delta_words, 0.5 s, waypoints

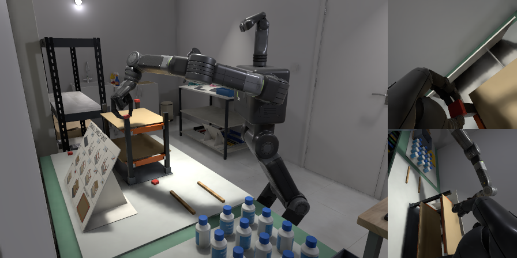R -48 189 1591, -42 84 -35, 19 -30 -94, 96, tips 15 -12 123, 23 106 124, 7 106 125, -10 40 66, -21 39 59. L -285 268 1046, 19 98 -4, 83 -14 54, 22, tips 15 -27 124, 24 -63 125, 6 -63 125, -10 -42 56, -22 -42 51. Base. Camera 598, 0 30 95, 100 0 0

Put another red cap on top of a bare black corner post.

R away 1 tipaway 0t501500500i500500500m500500500r500500500l500500500 L right 2 down 5 tipaway 2 tipleft 10 close 15t501490498i499506498m500506498r499501501l501500500 B500500500
